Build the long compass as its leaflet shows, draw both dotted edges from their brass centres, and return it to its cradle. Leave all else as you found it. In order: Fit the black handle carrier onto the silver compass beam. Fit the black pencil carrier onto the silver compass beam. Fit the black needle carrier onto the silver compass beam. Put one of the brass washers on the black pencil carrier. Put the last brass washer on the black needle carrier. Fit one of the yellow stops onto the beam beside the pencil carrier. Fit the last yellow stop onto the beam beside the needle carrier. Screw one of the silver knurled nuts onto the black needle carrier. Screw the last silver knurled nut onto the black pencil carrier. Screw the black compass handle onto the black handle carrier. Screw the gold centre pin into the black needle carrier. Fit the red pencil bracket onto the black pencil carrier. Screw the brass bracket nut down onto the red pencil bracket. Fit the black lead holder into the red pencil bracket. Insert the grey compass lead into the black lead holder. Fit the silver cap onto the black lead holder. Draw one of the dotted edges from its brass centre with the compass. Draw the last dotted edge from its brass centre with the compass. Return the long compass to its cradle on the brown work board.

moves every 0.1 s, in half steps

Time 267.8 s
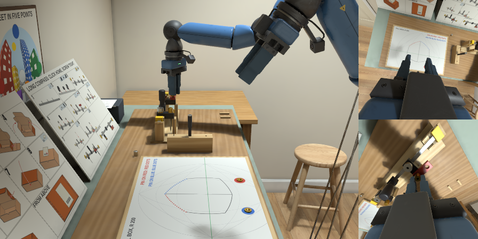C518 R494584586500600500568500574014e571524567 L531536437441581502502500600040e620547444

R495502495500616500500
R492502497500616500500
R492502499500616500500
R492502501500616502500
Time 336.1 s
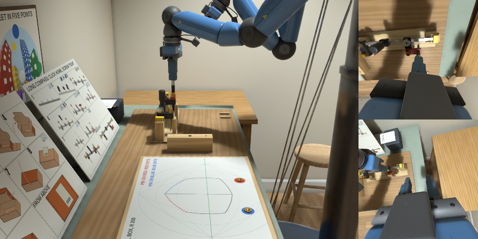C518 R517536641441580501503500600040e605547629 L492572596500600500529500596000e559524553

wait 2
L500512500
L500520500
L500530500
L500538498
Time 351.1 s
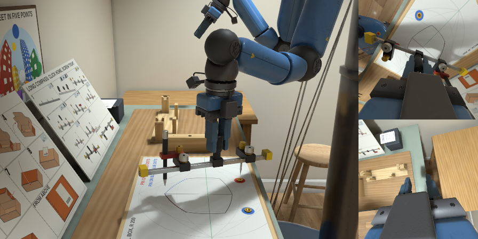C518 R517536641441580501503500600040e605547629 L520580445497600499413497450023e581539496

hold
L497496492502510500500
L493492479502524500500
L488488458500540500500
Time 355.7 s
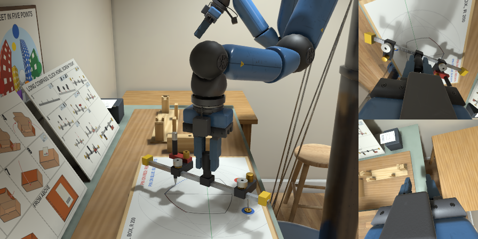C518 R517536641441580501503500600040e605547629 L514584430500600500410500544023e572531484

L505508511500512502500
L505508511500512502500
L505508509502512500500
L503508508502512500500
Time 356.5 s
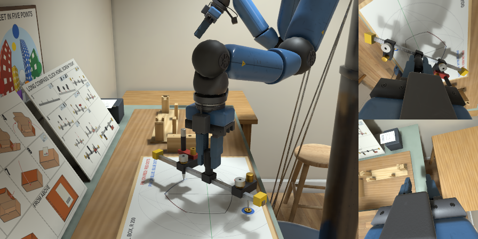C518 R517536641441580501503500600040e605547629 L515584434500600500418500558023e574533487

L505508509500510502500
L505508507502508500500
L503508505502506500500
L504506503502504502500
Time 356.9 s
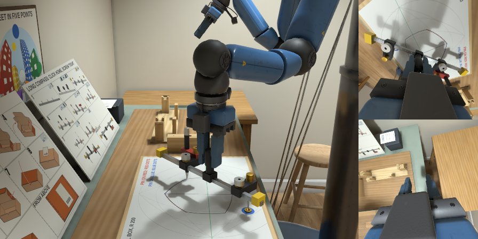C518 R517536641441580501503500600040e605547629 L516584435500600500421500561023e574534488

L504504501
L504498499503500505500
L505490497505500505500
L502480498
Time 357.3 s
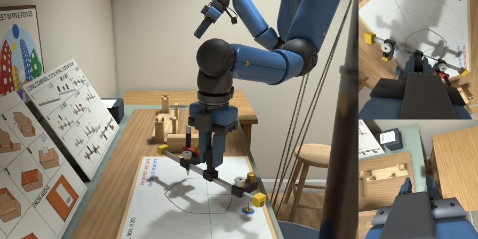C518 R517536641441581501503500600040e605547629 L516583435498600502422497562023e575534488

L500472498
L500478500
hold
hold
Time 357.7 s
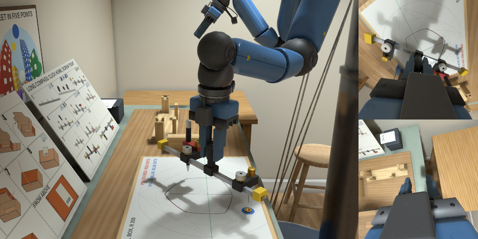C518 R517536641441580501503500600040e605547629 L516580435498600502421497562023e575534487

hold
hold
L499484504
L498472514500502500500
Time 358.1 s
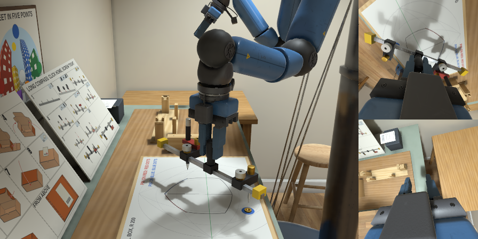C518 R517536640441581501503500600040e605547629 L516578435498600502422497562023e575534487

L491470539500506502500
L482476568497512504500
L477482592497514504500
L473482605497516504500
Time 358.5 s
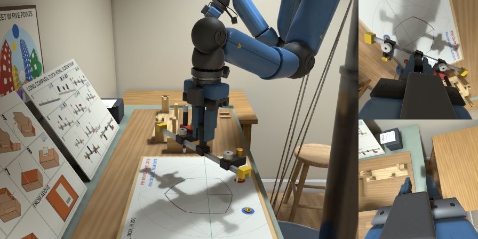C518 R517536640441581501503500600040e605547629 L512573451496600500427497569023e576537494

L473482609497518504500
L473484609497518506500
L473486609499516506500
L471484609499516506500
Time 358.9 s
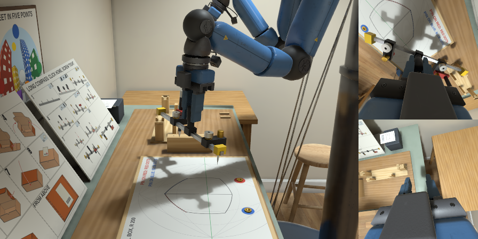C518 R517536641441581501503500600040e605547629 L505570475492600499437496578023e578540505

L471482609499518506500
L473484609499518506500
L471484609501518504500
L470482611501518504500
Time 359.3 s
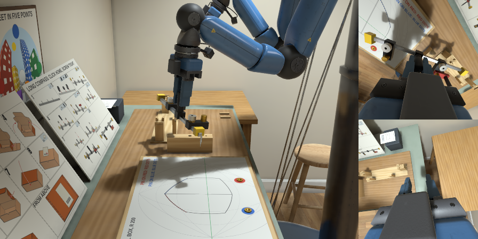C518 R517536641441581501503500600040e605547629 L499567499488599499449495586023e578541513

L470482611501518504500
L472482611501518504500
L473482609502516502500
L473484609502516500500
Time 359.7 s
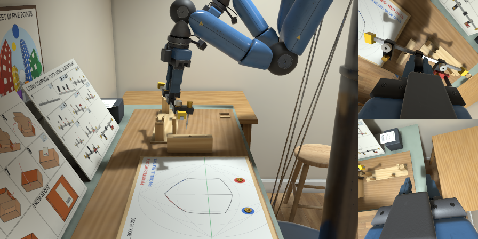C518 R517536641441581501503500600040e605547629 L493564524486599501460494592023e574540520

L472484611502518498500
L472484611503518496500
L473482609503518496500
L475482608501518496500
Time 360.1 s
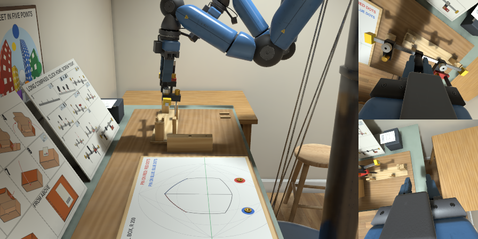C518 R517536641441581501503500600040e605547629 L486561548489599503473494596023e565535529

L478490604501516496500
L479500594501514496500
L484528569499512492500
L492556541497508490500
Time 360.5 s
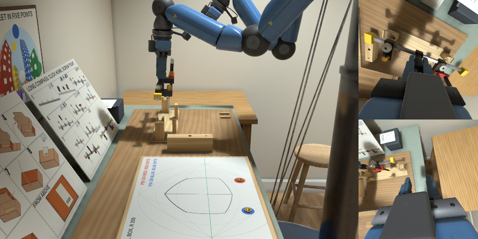C518 R517536641441581501503500600040e605547629 L482565567495600503483497598023e558529538

L500572518497504492500
L502570502497500494500
L503552496
L503530496501500496500
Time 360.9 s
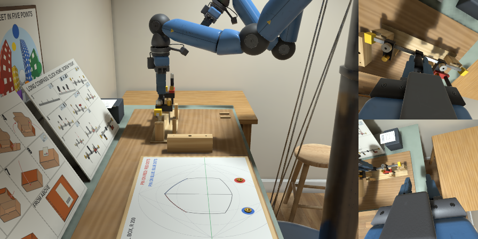C518 R517536640441581501503500600040e605547629 L482578568499600501483499599023e557528540

L502514498
hold
hold
hold
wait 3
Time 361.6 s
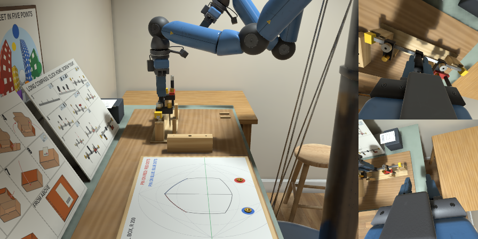C518 R517536641441581501503500600040e605547629 L482580568500600501483499599023e557528540

L504500499
L506504499498498502500
L504512499
L502516500
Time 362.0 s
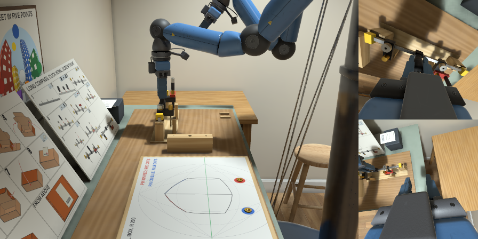C518 R517536641441581501503500600040e605547629 L483582568500600500483500598023e558528540

L500514500
L500510500
L500504500
hold
hold
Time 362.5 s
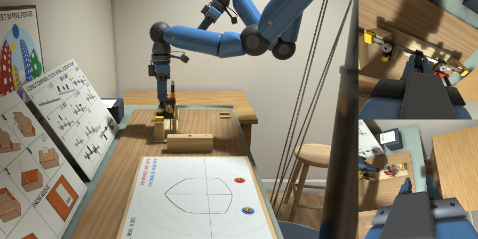C518 R517536641441581501503500600040e605547629 L483584568499600500483500598023e558528540

L502500500500500500519
hold
hold
hold
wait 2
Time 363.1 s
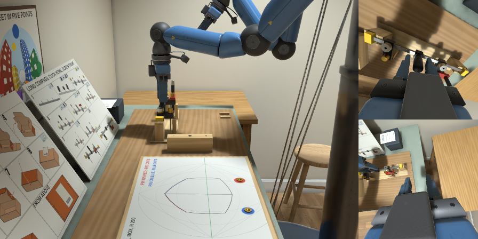C518 R517536641441581501503500600040e605547629 L483584568500600500483500598042e558529540

hold
hold
L500484498
L500466498
L500444498
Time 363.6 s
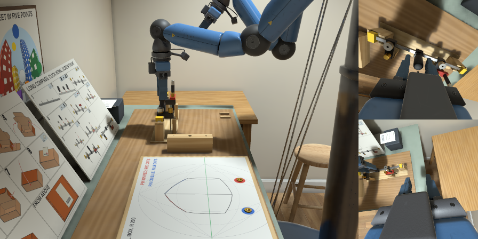C518 R517536641441581501503500600040e605547629 L483581568499600500483500598042e558529540

L501432496
L503444478500504500500
L508466455500506500500
L515486423500510500500
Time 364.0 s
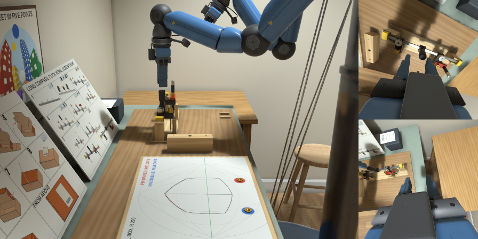C518 R517536641441581501503500600040e605547629 L484569563499600500485500599042e558529538

L520500400500514500500
L522508386500514500500
L522508384500514502500
L522506384498516502500
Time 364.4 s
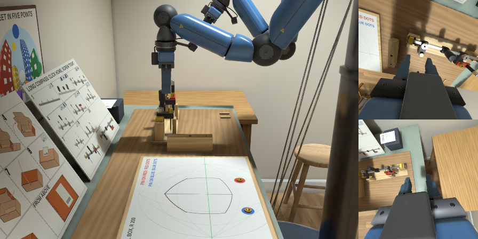C518 R517536640441581501503500600040e605547629 L488570539498600501496499600042e565535527

L522506386498516502500
L522508386498516502500
L522508384498514502500
L520506384498514500500
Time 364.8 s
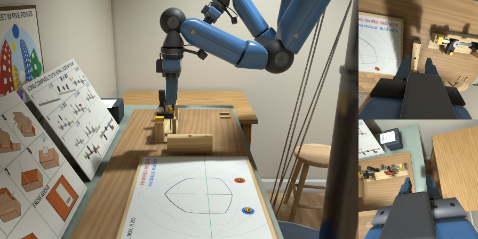C518 R517536641441580501503500600040e605547629 L493571513497600500508500600042e571538518

L522506384498516498500
L522506384498516498500
L522506386498514498500
L522506388498514498500
